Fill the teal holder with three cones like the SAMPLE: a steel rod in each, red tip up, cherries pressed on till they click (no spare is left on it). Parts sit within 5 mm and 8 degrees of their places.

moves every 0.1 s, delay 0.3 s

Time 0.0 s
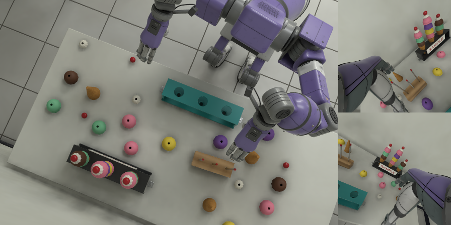C582 R486793349500600500447500415096t515488623i521606624m504606625r487607622e491776438 L552793273500600500553500585096t515512623i521394624m504394625r487393622e619797288

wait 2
Ri501500500r500489501
Ri502500500m501500500r500458494
Ri502500500m502500500r502437467
Rm502500500r503449447
Rr502478457
Rr501496479
Rr500499493
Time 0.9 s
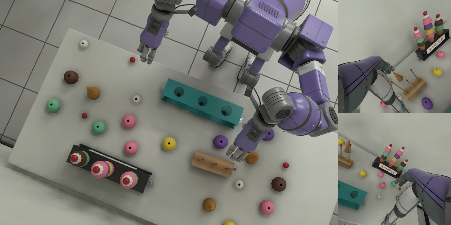C582 R486793349500600500447500415096t515488623i523605624m505606625r488563614e491776438 L552793273500600500553500585096t515512623i521394624m504394625r487393622e619797288

Rr500500495
hold
Li501500500r500511501
Li502500500m501500500r500542494
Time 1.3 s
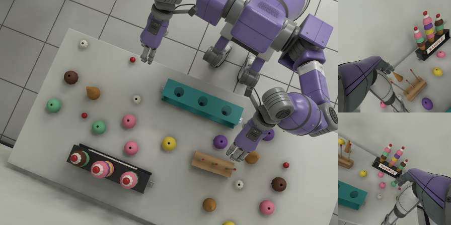C582 R486793349500600500447500415096t515488623i523606624m506606625r490539570e491776438 L552793273500600500553500585096t515512623i521394624m504394625r487393622e619797288

Li502500500m502500500r502563467
Lr503551448
Lr503524456
Lr501504478
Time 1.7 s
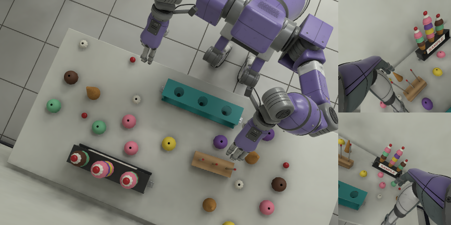C582 R486793349500600500447500415096t515488623i523606624m506606625r490540566e491776438 L552793273500600500553500585096t515512623i522395624m504394625r487410622e619797288

Lr500501493
Lr500499496
R500498500 L500498500r500499497
R501494501e501494501 L501493501e500494502
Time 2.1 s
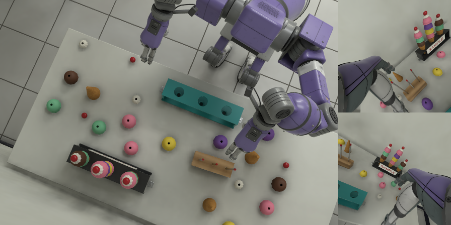C582 R486793349500600500447500415096t515488623i523606624m506606625r490540566e491776438 L552793273500600500553500585096t515512623i523394624m506394625r490461570e619797288

R501488501e502487503 L501487502e501488503
R501482502e503479504 L501482502e501483504
R500477501e503475503 L500478501e500480504
R500474500e504473502 L500474500e498477505
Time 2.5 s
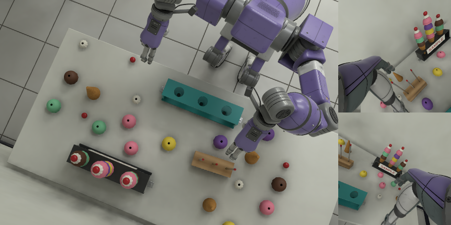C582 R486792349500600500447500415096t515488623i523606624m506606625r490540566e492776438 L552792273500600500553500585096t515512623i523394624m506394625r490460566e618796288

R500472500499500500500e505473501 L500472499499500500500e497476506
R500474500e504475502 L500474500e497478505
R500478500e503476502 L500478500e498480504
R500480500e503476501 L500479500e499480504
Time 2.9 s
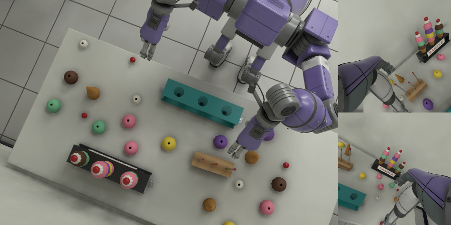C582 R487783350500600500447500415096t515488623i523606624m506606625r490540566e493766439 L553783273500600500553500585096t515512623i523394624m506394625r490460566e618788290

R500480500e502477501 L500479500e500480504
R500479500e502477501 L500480500e499481503
R500479500e502477500 L500479500e499481503
R500477499e503476500 L500478500e499479504
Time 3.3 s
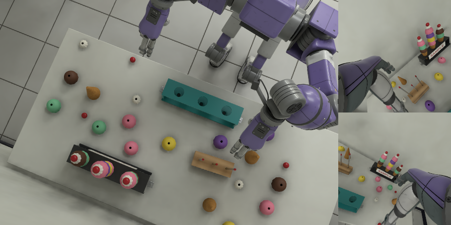C582 R487773350500600499447499415096t515488623i523606624m506606625r490540566e495755440 L553772273500600499553501585096t515512623i523394624m506394625r490460566e617779292

R500479499e503478500 L500478499e499480504
R500479500e502478500 L500479499e499480503
R499479500e502478500 L499479500e499480503
R499479500e502478500 L499479500e499480503
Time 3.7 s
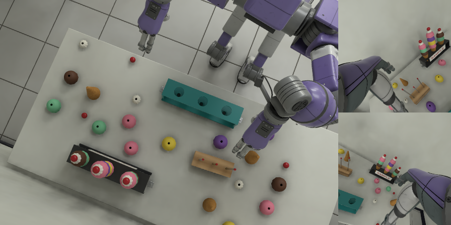C582 R487764350500600499447499415096t515488623i523606624m506606625r490540566e496746440 L553763274500600499553501585096t515512623i523394624m506394625r490460566e617770293

R500479500e502478500 L500479500e498480503
R500479500e502478499 L500479499e498481503
R500478499e502478499 L500479499e498480503
R500479499e502478499 L500479500e499480503
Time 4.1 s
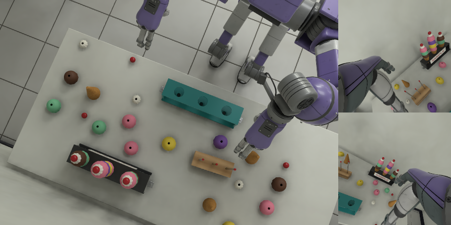C582 R487755350500600499447499415096t515488623i523606624m506606625r490540566e497736440 L552754273500600499553501585096t515512623i523394624m506394625r490460566e616761295

R499482499e501480500 L500483500e500482502
R499486500501500500500e499481501 L499487499501500500500e501485501
R499494499e498489500 L499494498
hold
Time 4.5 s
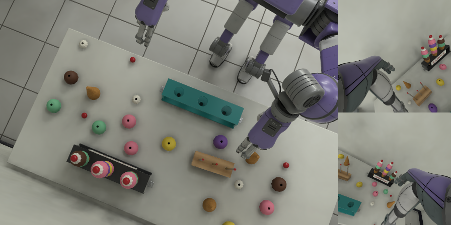C582 R487746349500600499447499415096t515488623i523606624m506606625r490540566e498728440 L553746273500600499553501585096t515512623i523394624m506394625r490460566e615753296

hold
hold
hold
hold
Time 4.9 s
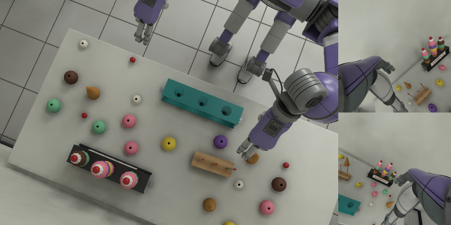C582 R486743349500600500447501415096t515488623i523606624m506606625r490540566e497722440 L552743273500600500553500585096t515512623i523394624m506394625r490460566e616749296

B502499502
B508493508
B517485518
B527478527
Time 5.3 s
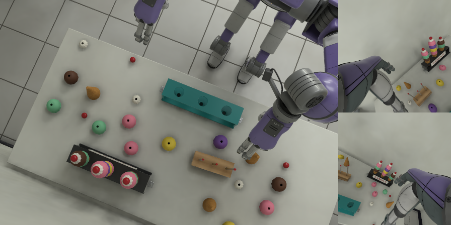C582 R486743349500600500447500415096t515488623i523606624m506606625r490540566e497722440 L552742273500600500553500585096t515512623i523394624m506394625r490460566e615749296

B535473534
B538470537
B536471536
B531475532
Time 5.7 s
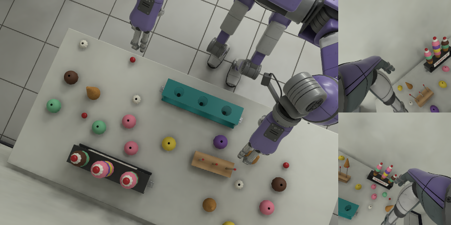C582 R482742342500600500451500413096t515488623i523606624m506606625r490540566e488722432 L551742269500600500549500587096t515512623i523394624m506394625r490460566e613749295

B523481525
B513490514
hold
hold
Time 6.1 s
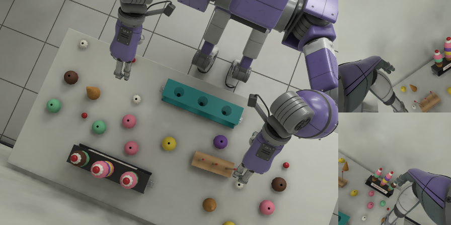C582 R471743323500600500461500408096t515488623i523606624m506606625r490540566e469722414 L547742257500600500540500592096t515512623i523394624m506394625r490460566e607749290

hold
hold
hold
hold
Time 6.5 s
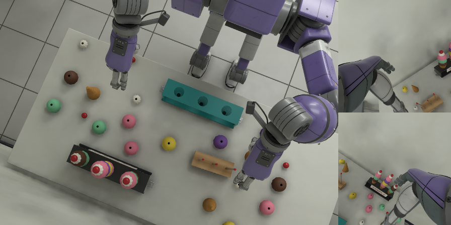C582 R470742319500600500463500407096t515488623i523606624m506606625r490540566e465722410 L548742255500600500538500593096t515512623i523394624m506394625r490460566e606749289

hold
hold
hold
hold
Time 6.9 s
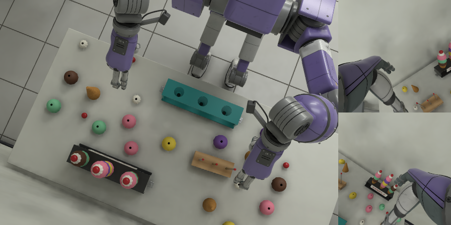C582 R469743319500600500463500407096t515488623i523606624m506606625r490540566e465722410 L547742255500600500538500593096t515512623i523394624m506394625r490460566e606749289

Le502497501
Le509492504
Le512487506
Le514486508
Le512486508
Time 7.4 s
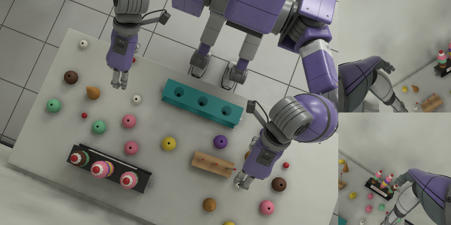C582 R469742319500600500463500407096t515488623i523606624m506606625r490540566e465722410 L547742255500600500538500593096t515512623i523394624m506394625r490460566e606749289

Le510489507
hold
hold
hold
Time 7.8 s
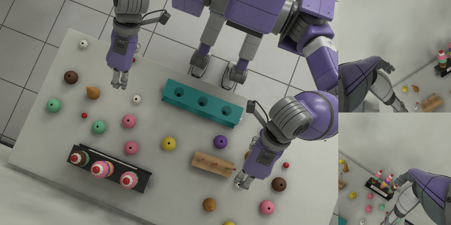C582 R469742319500600500463500407096t515488623i523606624m506606625r490540566e465722410 L547742255500600500538500593096t515512623i523394624m506394625r490460566e611743292

R493513499498501495500t500505501i500491501m500494500 L498515493500501500500t500495501i500509501m500506500
R486527498496502491500t500511501i500486501m500489500 L497531486500502500500t500489501i500514501m500511500
R479540497495503487500t500511501i501486500m500488500 L495544480500503500500t500489501i501514500m500512500
R477544496494504485500t500511500i501496500m500489500 L495548478500504500500t500488500i501511500m500512500
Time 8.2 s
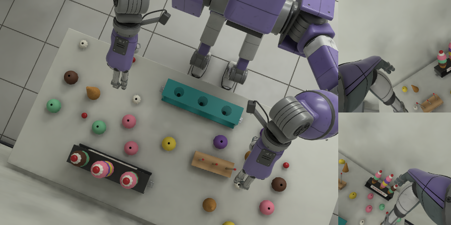C582 R469743319501600500463500407096t515488623i523605624m506606625r490540566e465722410 L547742255500600500538500593096t515512623i523395624m506394625r490460566e612742293

R477546497493504484500t500505500i500497500m500495500 L495549477500504500500t500488500i500512500m500512500e509527491
R477547497493504484500t500502500m500499500 L495551477500504500500t500487500i500506500m500512500e507526492
R476547497492504485500t500506501i500495500m500498500r500500499 L494551477500504500500t500489500i500505500m500511500e505526493
R476548497492504485500t500502500i500499500r501500500 L494552477500504500500t500496500i500504500m500505500e505529494
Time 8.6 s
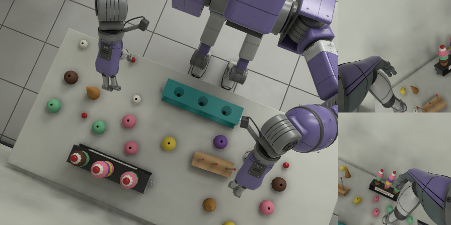C582 R462759317520598491458500409075t515502624i524591625m506592625r490540566e455734414 L545761246500600500542500591072t515498624i524412625m506409625r490460566e615752289

R477547497492504485500t500505500i500498500r500500499 L495550478500503501500t500497500m500503500e504526495
R477548497492504485500t500499500i500502500r500500501 L496551477500503501500t500497500m500502500
R477548497492504485500 L495551477500504500500t500489499i500505500m500506499r500500498
R478547497492504486500t500498500 L494551477500504500500t500499500i500501500m500501500r500500499
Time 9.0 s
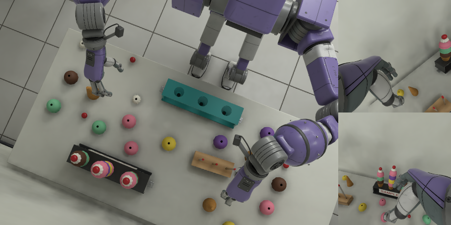C582 R453778316540589479453500412068t515506625i524588625m506590625r490540566e444757418 L543782237500600500547500588051t515487624i524420625m506420625r490460566e618763286

R481540497493503488500 L494550478499504500500i500499500r500500501
R485532498495502491500 L495551477499504500500r500500501
R492518499497501495500 L495551477500504500500i500499500e488521498
L495550477500503501500e487520499
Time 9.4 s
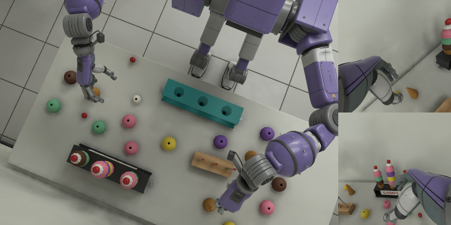C582 R444797314556576466449500414070t515505625i524589625m506589625r490540567e441787420 L540803227500600501552499585043t515481624i524424625m506424625r490460565e617774284

L495549477499503501500e485521500
L495550478499503500500
L495542481499503500500
L496534485499503500500
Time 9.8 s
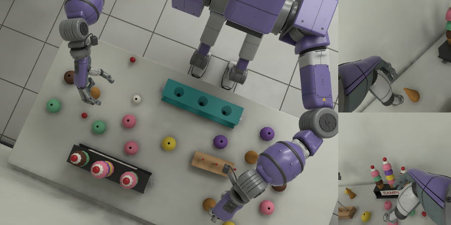C582 R441804313560570462447500415070t515505625i524589625m506589625r490540567e443798420 L538824218500600501557499582047t515484624i524422625m506422625r490460566e612783283

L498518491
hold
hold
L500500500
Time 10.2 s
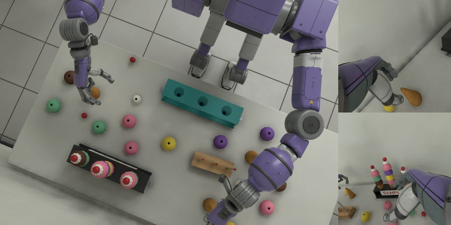C582 R441804313560571463447500415070t515505625i524589625m506589625r490540567e443798420 L536841211500600500560500580047t515484624i524422625m506422625r490460566e603791284

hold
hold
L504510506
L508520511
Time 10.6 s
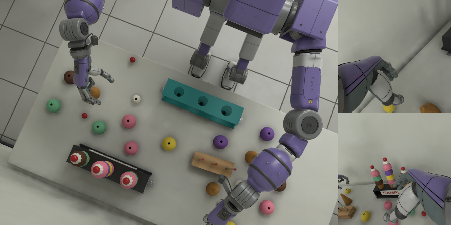C582 R441804313560571463447500415070t515505625i524589625m506589625r490540567e443798420 L536841210500600500560500580047t515484624i524422625m506422625r490460566e602792284

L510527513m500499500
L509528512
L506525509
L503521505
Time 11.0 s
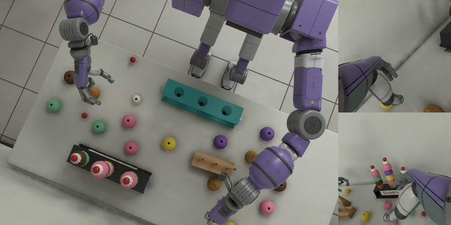C582 R441804313560571463447500415070t515505625i524589625m506589625r490540567e443798420 L539847213500600499560500580047t515484624i524422625m506422625r490460566e606794284

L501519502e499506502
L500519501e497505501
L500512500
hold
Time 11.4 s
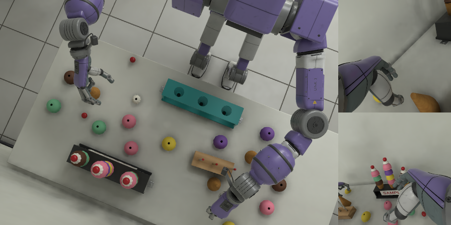C582 R441804313560571463447500415070t515505625i524589625m506589625r490540567e443798420 L541857216500600500560500580048t515484624i524422625m506421625r490460566e610800286

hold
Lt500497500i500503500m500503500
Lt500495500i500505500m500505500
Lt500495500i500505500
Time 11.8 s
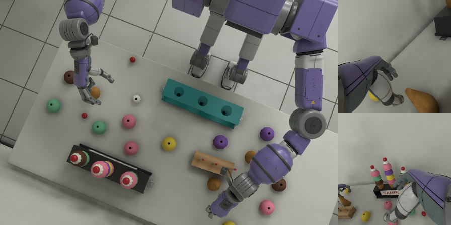C582 R441804313560571463447500415070t515505625i524589625m506589625r490540567e443798420 L541861216500600500560500580048t515484624i524422625m506421625r490460566e610801286

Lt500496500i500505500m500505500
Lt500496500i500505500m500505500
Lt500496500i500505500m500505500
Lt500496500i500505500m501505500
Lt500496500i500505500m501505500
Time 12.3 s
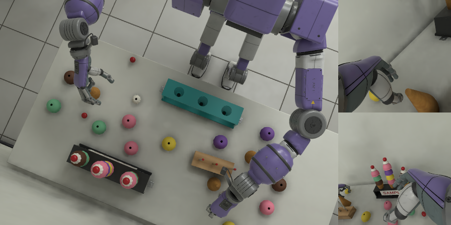C582 R441804313560571463447500415070t515505625i524589625m506589625r490540567e443798420 L541861216500600500560500580038t515480624i524427625m506427625r490460566e610801286

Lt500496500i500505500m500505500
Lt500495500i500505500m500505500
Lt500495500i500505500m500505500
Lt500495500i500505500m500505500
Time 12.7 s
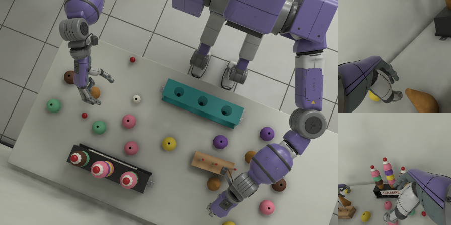C582 R441804313560571463447500415070t515505625i524589625m506589625r490540567e443798420 L541861216500600500560500580027t515475624i524434625m507433625r490460566e610801286

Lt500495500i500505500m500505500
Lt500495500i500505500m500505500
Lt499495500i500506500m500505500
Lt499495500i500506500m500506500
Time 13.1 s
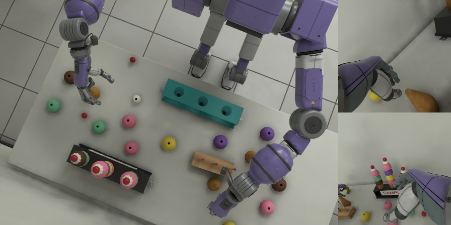C582 R441804313560571463447500415070t515505625i524589625m506589625r490540567e443798420 L541861216500600500560500580015t515469625i524440626m507440625r490460566e610801286

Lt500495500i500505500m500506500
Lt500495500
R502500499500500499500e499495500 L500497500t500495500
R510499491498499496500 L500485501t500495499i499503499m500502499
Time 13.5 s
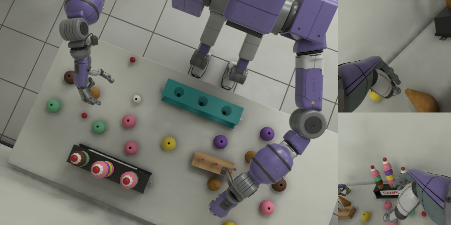C582 R441804313560571463447500415070t515505625i524589625m506589625r490540567e443798420 L541861216500600500560500580002t515463625i524446626m506446626r490460566e610801286

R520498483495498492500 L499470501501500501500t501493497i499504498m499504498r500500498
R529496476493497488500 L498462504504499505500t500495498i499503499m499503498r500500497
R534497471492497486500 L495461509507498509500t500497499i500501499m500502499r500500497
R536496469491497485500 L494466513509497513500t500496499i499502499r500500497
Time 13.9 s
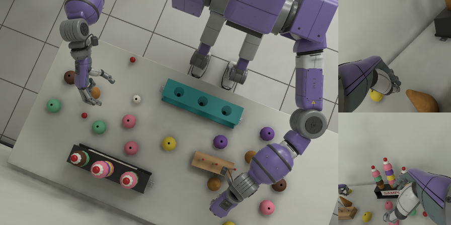C582 R443804312562569462448500415070t515505625i524589625m506589625r490540567e443796420 L541858216500600500560500580000t515459625i524449626m507449626r490460566e610800286

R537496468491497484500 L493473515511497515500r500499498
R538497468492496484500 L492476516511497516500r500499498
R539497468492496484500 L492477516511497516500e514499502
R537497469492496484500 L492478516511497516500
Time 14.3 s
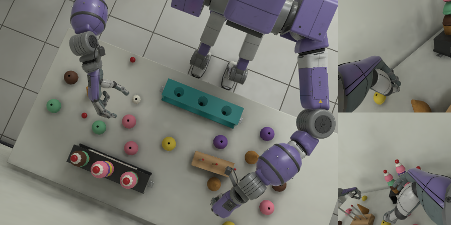C582 R456801301575552459452500412070t515505625i524589625m506589625r490540567e442799413 L539843220489599508558500581000t515459624i524450625m506450625r490460563e615796285

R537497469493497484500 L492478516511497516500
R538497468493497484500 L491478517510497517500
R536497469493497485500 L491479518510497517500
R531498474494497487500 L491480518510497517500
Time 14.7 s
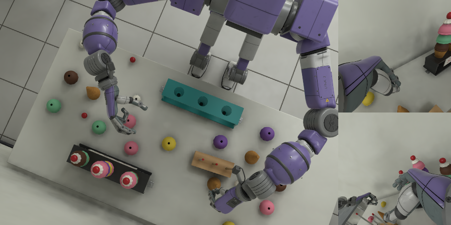C582 R472799287587529459457500410070t515505625i524589625m506589625r490540567e445813399 L535833227466592522554500584000t515459624i523450625m507450625r490459561e621796286

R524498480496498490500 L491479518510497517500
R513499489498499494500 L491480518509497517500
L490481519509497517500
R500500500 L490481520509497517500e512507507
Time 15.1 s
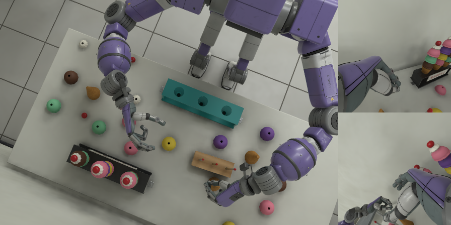C582 R487797274592506462462500408070t515505625i524589625m506589625r490540567e453825385 L530823235445577532550500586000t515459624i523450625m507450625r490459561e626799288

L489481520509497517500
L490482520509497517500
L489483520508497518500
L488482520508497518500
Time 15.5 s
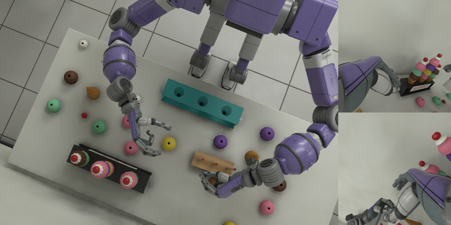C582 R491796272593500463463500407070t515505625i524589625m506589625r490540567e455827381 L525814243427557538546500589000t515459624i523450625m507450625r490459561e631802291

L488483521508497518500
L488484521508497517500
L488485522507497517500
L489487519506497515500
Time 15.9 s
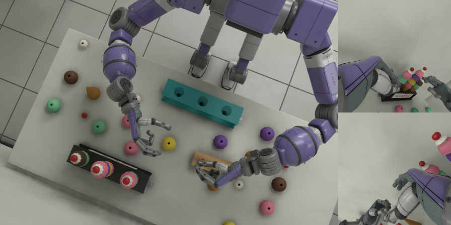C582 R491796272593500463463500407070t515505625i524589625m506589625r490540567e455827381 L520806252414532540542500591000t515459624i523450625m507450625r490459561e635807294

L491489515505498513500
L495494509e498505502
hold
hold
